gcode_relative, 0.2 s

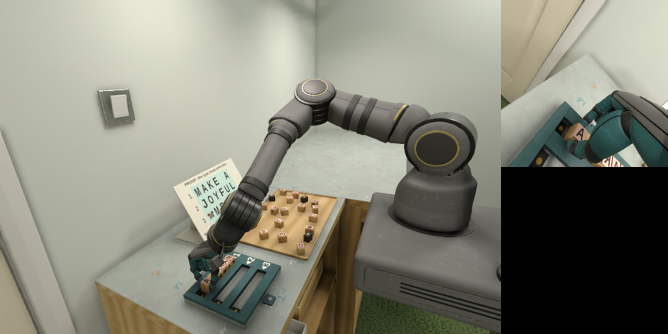R 471 250 35, -2 2 -100, 100 -2 -2, 12, tips 13 22 104, 13 55 105, 5 38 53. Base. Camera 126 595 452, 49 -81 -31, -87 -49 -7

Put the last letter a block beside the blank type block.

G91 G1 X0.1 Y0.2 Z-0.4 A0.0 B0.0 C0.0 S13.1
M100 (thumb) 0.0 -3.1 0.5
M100 (index) -0.2 3.1 0.6
